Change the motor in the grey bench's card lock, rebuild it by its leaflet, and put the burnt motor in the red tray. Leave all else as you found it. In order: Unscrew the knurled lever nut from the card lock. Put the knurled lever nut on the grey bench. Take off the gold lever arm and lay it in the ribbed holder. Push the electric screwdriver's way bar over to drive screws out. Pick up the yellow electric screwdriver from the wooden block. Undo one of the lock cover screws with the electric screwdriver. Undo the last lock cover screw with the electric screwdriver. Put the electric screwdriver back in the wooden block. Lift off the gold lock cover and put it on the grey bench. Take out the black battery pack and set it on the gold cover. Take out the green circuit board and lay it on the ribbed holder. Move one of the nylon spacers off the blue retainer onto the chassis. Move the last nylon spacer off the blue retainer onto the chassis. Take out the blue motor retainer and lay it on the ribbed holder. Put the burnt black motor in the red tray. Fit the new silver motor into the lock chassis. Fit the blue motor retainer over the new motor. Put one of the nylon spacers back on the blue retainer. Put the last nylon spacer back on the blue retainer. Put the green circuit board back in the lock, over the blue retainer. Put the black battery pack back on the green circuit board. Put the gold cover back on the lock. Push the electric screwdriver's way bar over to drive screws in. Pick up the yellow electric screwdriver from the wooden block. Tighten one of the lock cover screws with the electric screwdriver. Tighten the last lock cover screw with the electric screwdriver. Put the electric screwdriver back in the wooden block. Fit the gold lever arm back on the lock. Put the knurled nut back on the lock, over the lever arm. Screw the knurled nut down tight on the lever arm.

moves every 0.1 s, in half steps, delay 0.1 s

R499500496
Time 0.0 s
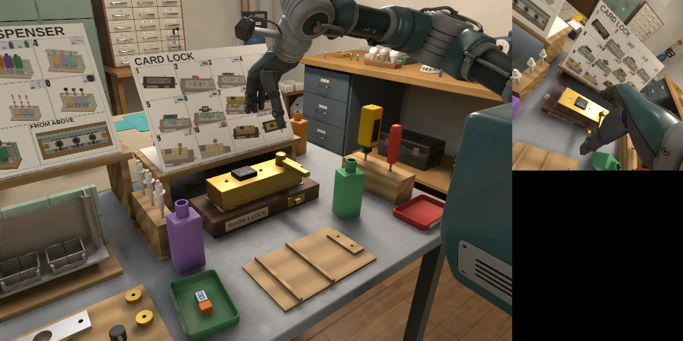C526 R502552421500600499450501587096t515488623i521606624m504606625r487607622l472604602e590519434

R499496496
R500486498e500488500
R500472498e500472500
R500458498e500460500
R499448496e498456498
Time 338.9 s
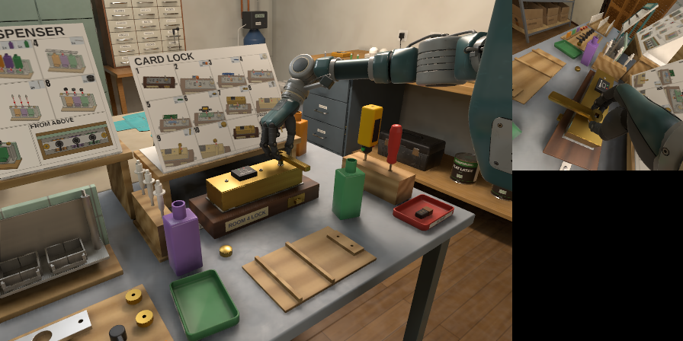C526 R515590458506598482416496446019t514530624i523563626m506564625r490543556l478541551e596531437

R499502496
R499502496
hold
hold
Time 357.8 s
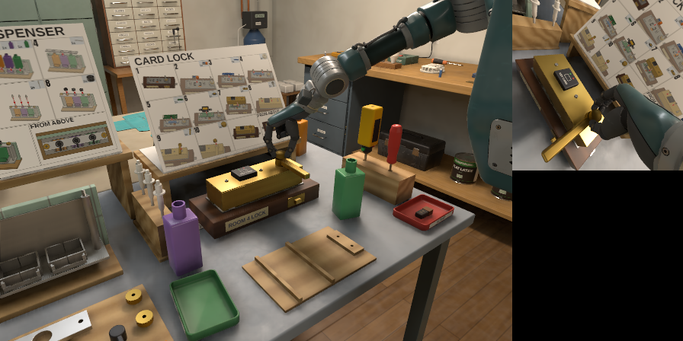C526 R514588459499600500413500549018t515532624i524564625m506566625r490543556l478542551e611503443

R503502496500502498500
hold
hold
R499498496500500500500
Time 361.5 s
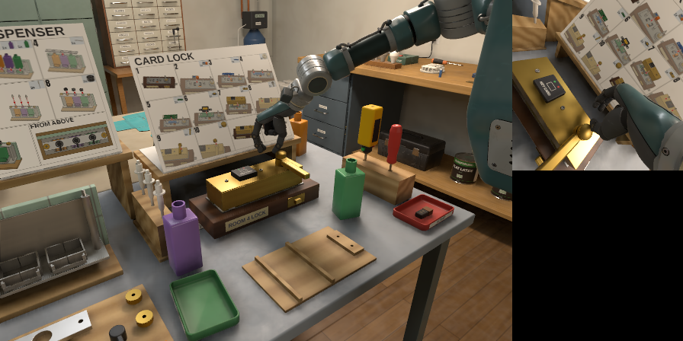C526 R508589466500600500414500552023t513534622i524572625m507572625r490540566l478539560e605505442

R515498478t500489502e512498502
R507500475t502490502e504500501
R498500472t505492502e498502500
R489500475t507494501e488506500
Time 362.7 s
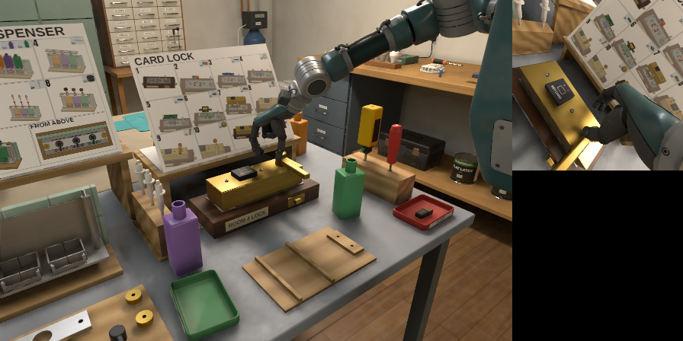C526 R505589461500600500414500551041t523516625i524572625m507572625r490540566l478539560e602505441

R519500522t491507499
R526500513t488500500
R528502500t489494501
R527502488t490489502
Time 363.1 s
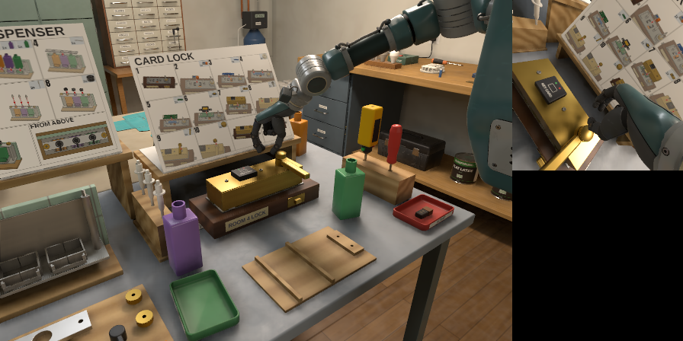C526 R507588465500600500414500552022t519535622i524572625m507572625r490540566l478539560e604505442

R519502479t494486503
R509502473t499484503e500494500
R498500472t503488502e494494499
R489500475t505492501
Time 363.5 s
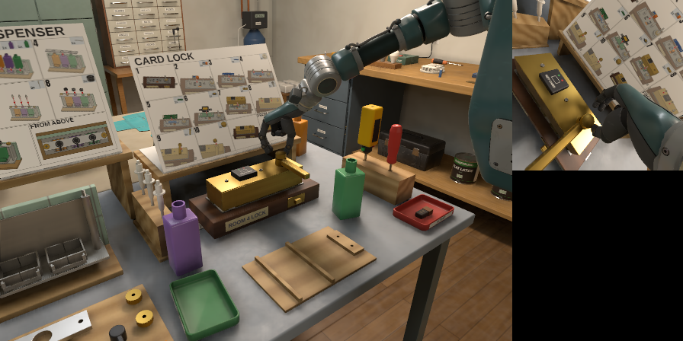C526 R512589463500600500414500552034t507523624i524572625m507572625r490540566l478539560e608504443

R484498482t506497501
R479498491t506501500
R478498499t505504500
R479500509t504507500
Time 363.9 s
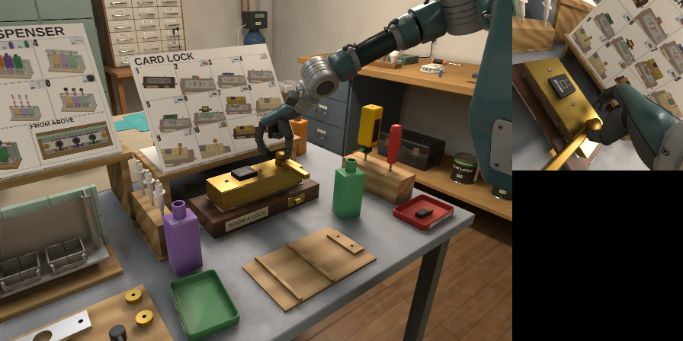C526 R509589460500600500414500551044t513513625i524572625m507572625r490540566l478539560e605504442

R484498516t502510499
R491498521t499513499
R499498526t496515499
R510498527t492515498
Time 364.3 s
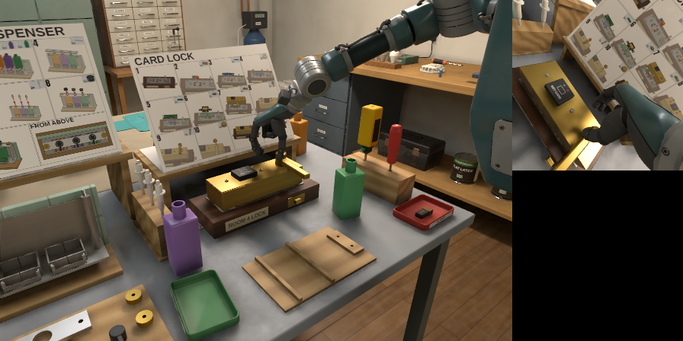C526 R505589461500600500414500551044t523512625i524572625m507572625r490540566l478539560e602505441

R519500524t490512498
R528500516t488506499
R533500504t487498500
R529502488t490492502
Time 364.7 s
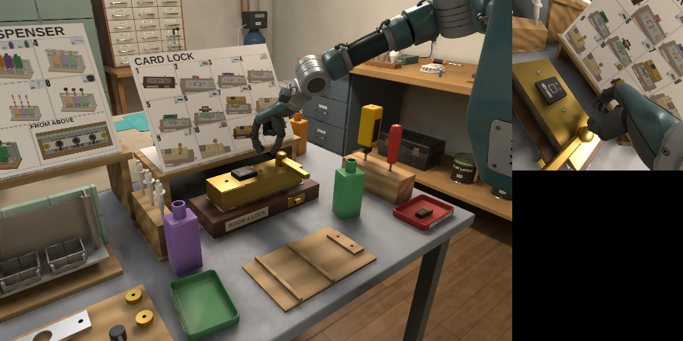C526 R507588465500600500414500552023t519534622i524572625m507572625r490540566l478539560e604505442

R519502479t493488502e510492501
R507500473t498487502e500494500
R499500474t502489502
R491500475t505492502
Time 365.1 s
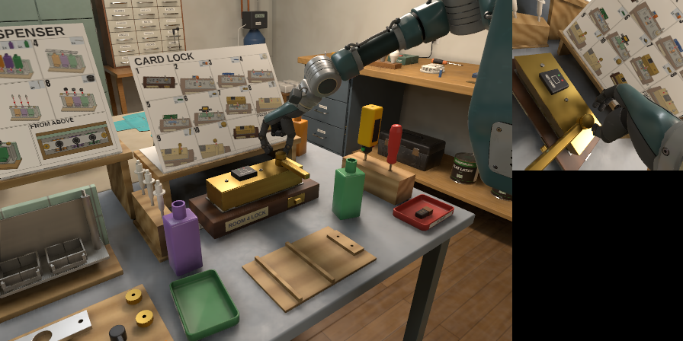C526 R512589463500600500414500552031t506525623i524572625m507572625r490540566l478539560e608503442

R483500480t508496501
R478498489t508500500
R475498497t509504500
R477498507t508508500
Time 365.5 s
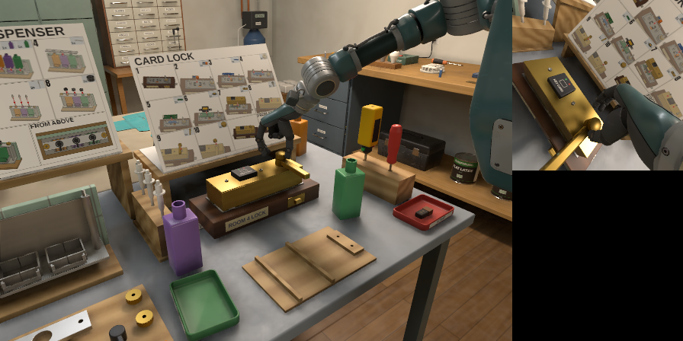C526 R509589460500600500414500551044t510512625i524572625m507572625r490540566l478539560e605504442

R482498516t505511500
R489498524t501514499
R499498526t497515499
R512498527t494514498
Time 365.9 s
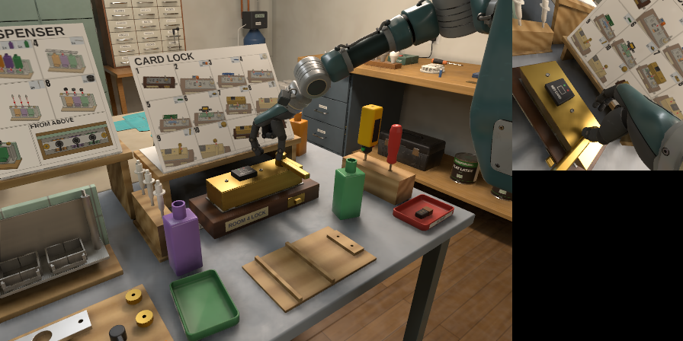C526 R505589461500600500414500551042t523514625i524572625m507572625r490540566l478539560e602505441

R521500523t491508499
R528500512t489501499
R528500500t489495501
R527502488t491490502e514490502
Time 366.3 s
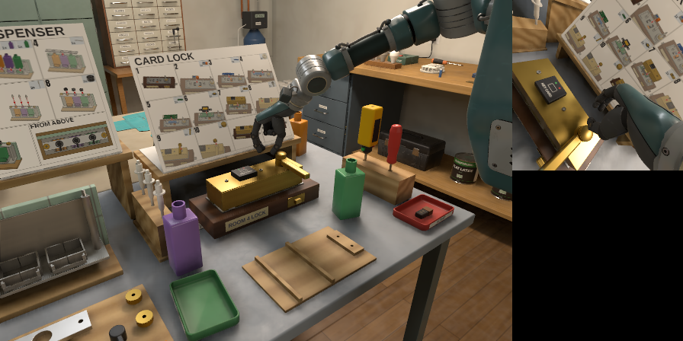C526 R507588465500600500414500552022t519534622i524572625m507572625r490540566l478539560e604505442

R520502481t494485503e508490501
R511502472t497483503e506500501
R502502471t502483502e500502500
Rt506487502e500504500
